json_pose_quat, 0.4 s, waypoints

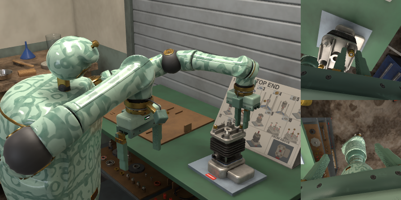R 400 -231 346, 0 0 -100, -44 -90 0, 110. L 627 277 209, 0 0 -100, 84 -55 0, 22. Base. Camera 647 -1035 833, -24 89 -38, 97 25 -3
{"right": {"position": [0.400, -0.231, 0.346], "rotation": [0.001, 0.974, -0.226, 0.000], "gripper": 0.110}, "left": {"position": [0.627, 0.277, 0.209], "rotation": [0.000, -0.879, -0.477, -0.001], "gripper": 0.022}, "base": [0.000, 0.000, 0.000]}

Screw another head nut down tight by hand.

{"left": {"position": [0.628, 0.277, 0.209], "rotation": [0.001, -0.792, -0.610, 0.000]}}
